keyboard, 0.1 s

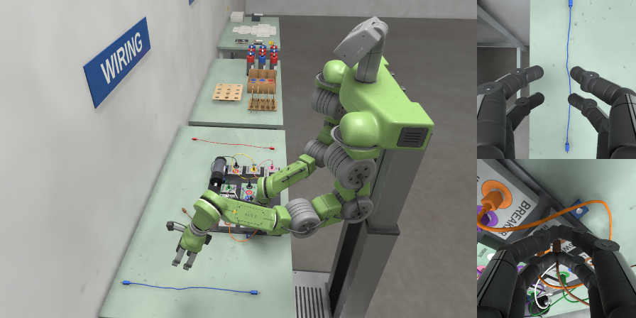R 63 1056 999, -18 95 24, -76 2 -65, 0, tips 18 -1 145, 18 7 146, -18 8 147, -18 -8 147. L -178 883 678, -40 91 3, 9 0 100, 30, tips 18 23 147, 18 -23 147, -18 -23 147, -18 23 146. Base. Camera 1925, 0 59 81, 100 0 0

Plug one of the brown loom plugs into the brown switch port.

R> d1 f2
